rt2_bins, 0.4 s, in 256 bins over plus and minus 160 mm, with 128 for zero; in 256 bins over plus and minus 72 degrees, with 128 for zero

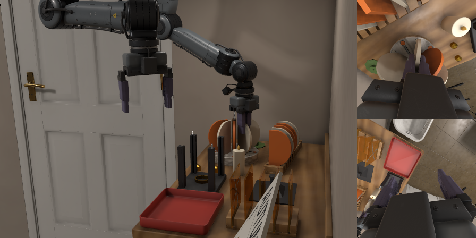R 160 -350 1120, 0 0 -100, -78 -62 0, 94. L 302 189 925, 0 0 -100, -69 -73 0, 12. Base. Camera 542 -1247 1310, -31 92 -23, 95 31 -3

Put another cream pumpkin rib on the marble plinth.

0 128 128 128 128 128 128 0 128 128 127 128 128 128 183 128 128 128
